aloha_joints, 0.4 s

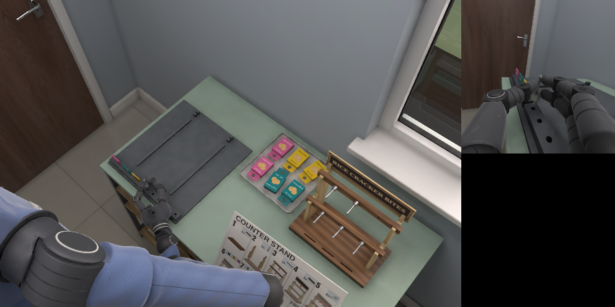R joints 34 36 -113 99 52 6 123, 531 74 76, 60 80 0, 79 -60 12, 4, tips 0 -12 176, 15 14 177, -15 15 178. Torso joints 906. Base. Camera 18 -694 1620, 43 31 -85, 52 -85 -4
[0.601, 0.631, -1.969, 1.719, 0.909, 0.111, 2.153, 0.03, 0.000, -0.012, 0.176, 0.015, 0.014, 0.177, -0.015, 0.015, 0.178, 0.906, 0.000, 0.000, 0.000]

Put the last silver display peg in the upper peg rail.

[0.750, 0.783, -2.025, 1.943, 0.793, 0.006, 2.046, 0.00, 0.000, -0.005, 0.173, 0.015, 0.010, 0.176, -0.015, 0.009, 0.175, 0.905, 0.000, 0.000, 0.000]
